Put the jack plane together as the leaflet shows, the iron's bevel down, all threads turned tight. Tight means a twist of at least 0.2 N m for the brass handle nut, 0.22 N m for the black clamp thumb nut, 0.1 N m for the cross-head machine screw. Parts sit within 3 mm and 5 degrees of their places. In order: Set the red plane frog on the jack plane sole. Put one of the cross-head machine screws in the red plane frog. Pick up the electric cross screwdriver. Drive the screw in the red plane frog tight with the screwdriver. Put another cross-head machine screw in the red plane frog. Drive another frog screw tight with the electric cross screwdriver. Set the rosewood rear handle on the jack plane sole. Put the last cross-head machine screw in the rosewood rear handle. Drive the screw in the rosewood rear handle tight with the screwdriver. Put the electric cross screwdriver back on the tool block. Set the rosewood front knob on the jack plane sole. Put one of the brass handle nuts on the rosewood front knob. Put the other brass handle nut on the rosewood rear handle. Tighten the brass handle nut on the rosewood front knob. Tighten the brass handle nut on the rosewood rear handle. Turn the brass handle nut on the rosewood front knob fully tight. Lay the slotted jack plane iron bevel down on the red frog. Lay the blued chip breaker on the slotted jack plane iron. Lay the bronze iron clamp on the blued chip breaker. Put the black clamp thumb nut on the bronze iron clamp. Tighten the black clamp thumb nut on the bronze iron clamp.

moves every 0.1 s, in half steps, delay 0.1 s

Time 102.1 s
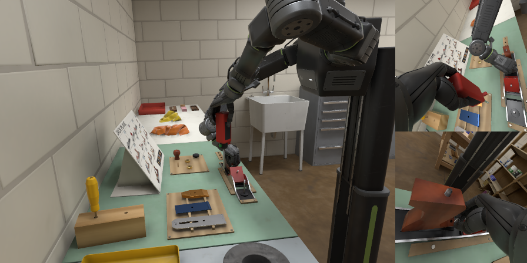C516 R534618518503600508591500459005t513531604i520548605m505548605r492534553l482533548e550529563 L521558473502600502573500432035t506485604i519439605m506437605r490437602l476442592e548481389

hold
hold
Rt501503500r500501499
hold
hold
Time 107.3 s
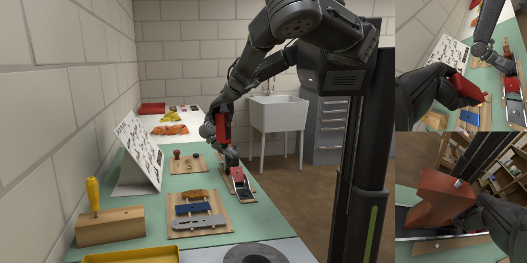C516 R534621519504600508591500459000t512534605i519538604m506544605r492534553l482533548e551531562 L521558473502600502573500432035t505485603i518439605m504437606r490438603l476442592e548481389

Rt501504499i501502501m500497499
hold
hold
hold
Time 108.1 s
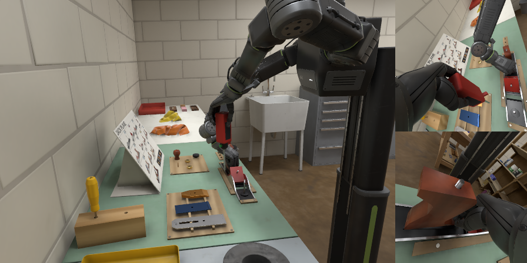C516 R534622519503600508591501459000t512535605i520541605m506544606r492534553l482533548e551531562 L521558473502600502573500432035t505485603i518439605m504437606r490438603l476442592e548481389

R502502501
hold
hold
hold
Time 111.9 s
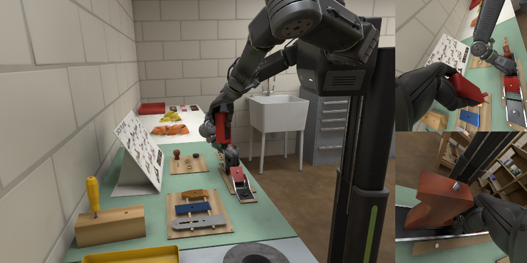C516 R534619519503600508591500459004t513531604i520548605m505548605r492534555l482533550e550530564 L521558473502600502573500432035t503485603i519439605m505436605r489437603l476442592e548481389

R500448490500506500500e490466515
R494450488500512500500e493466514 Lt511457481r501509498
R482462488497524501500
R472474488497534501500
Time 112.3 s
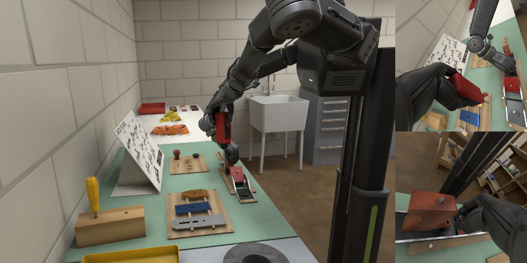C516 R533612517503600508590501456004t513531604i520548605m505547606r492534555l482533550e549524566 L521558473502600502573500432035t503485603i519439605m505436605r489437603l476442592e548481389

R462484488497544501500
R459490489497548501500m500500499
R458494490499550502500
R458496490498550503500i500499500
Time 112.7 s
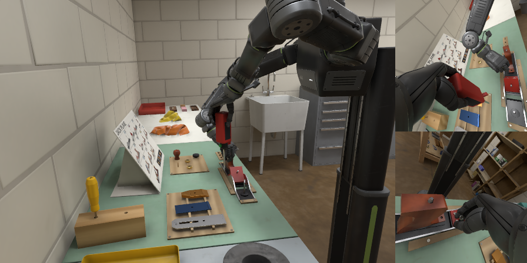C516 R527609515504600506577500436004t513531604i520548605m505547605r492534555l482533550e550525568 L521558473502600502573500432035t504485603i519439605m505436605r489437603l476442592e548481389

R457496492498550503500m500501500e502502504
R458496490496550502500
R460498492498552503500
R462502491498552503500 Lt511457481r501508498
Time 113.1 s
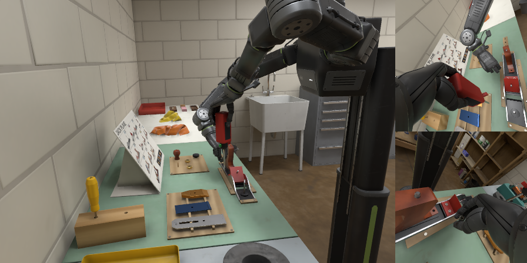C516 R520609513505600504557500418004t513531604i520547605m505548605r492534555l482533550e550525569 L521558473502600502573500432035t504485603i519439605m505436605r489437603l476442592e548481389

R467506492498552503500
R468510493498550503500m500500501
R471514492499550504500
R473516493499550504500e504502505
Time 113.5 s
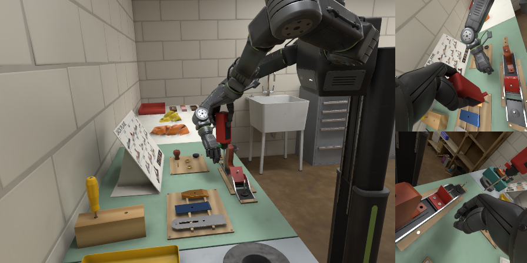C516 R514610512505600501531500405004t513531604i520547605m505548605r492534555l482533550e552527571 L521558473502600502573500432035t505485603i519439605m505437605r489438603l476442592e548481389

R474516492499550504500e502502504
R473516493499550504500i500501500
R474516492499550504500
R476516493501550503500
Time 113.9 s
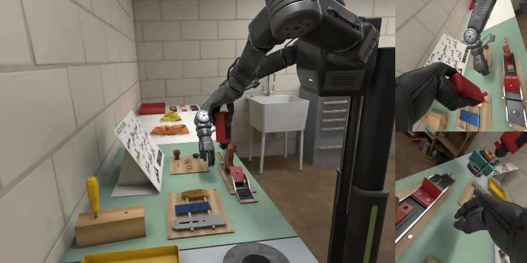C516 R509613511503600501504500400004t513531604i520547605m505548606r492534555l482533550e552527571 L521558473502600502573500432035t505485603i519439605m505437605r489438603l476442592e548481389

R476516493499550504500
R474516492499550504500m501500499
R474516492499550504500
R474516492499550504500
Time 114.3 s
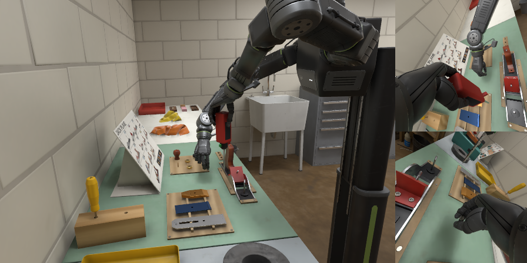C516 R504616509502600500476500403004t513531604i520548605m506548605r492534555l482533550e552527571 L521558473502600502573500432035t505485603i519439605m505437605r489438603l476442592e548481389

R477522494501548503500i500499500
R479526495501546503500m500499500
R482530495501540503500
R485530497501536503500
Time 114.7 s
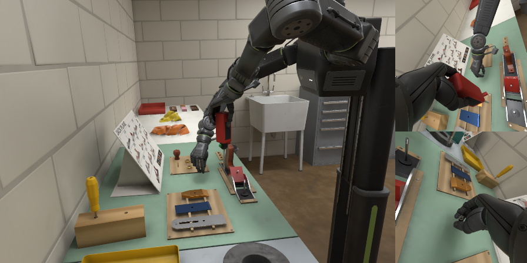C516 R500620508501600500452500412004t513531604i520547605m506548605r492534555l482533550e549525566 L521558473502600502573500432035t505485603i519439605m505437605r489438603l476442592e548481389

R488526499499526502500i499500500m499500500
R493518500499518502500
R497510501
hold
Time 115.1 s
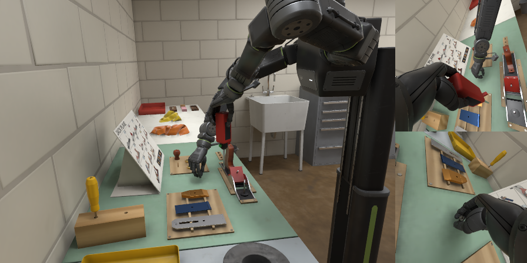C516 R498624508500600499440500420004t513531604i519547605m505547605r492534555l482533550e548525561 L521558473502600502573500432035t505485603i519439605m505437605r489438603l476442592e548481389

R503500499502502501500
R503498499
Ri501500500
hold
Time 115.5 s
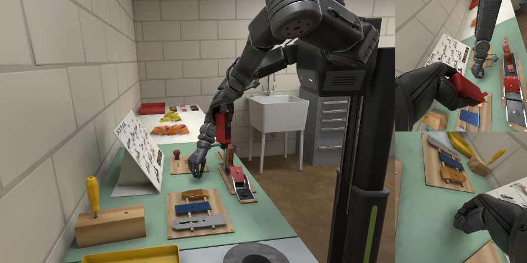C516 R498625508500600500439500421004t513531604i519547605m505547605r492534555l482533550e547525560 L521558473502600502573500432035t505485603i519439605m505437605r489438603l476442592e548481389

Rm500500501
hold
hold
hold
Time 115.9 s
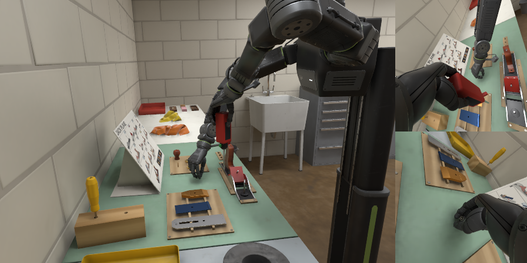C516 R498625508500600500439500421004t513531604i520547605m505548606r492534555l482533550e547525560 L521558473502600502573500432035t505485603i519439605m505437605r489438603l476442592e548481389

hold
R506496499m501500499
hold
hold
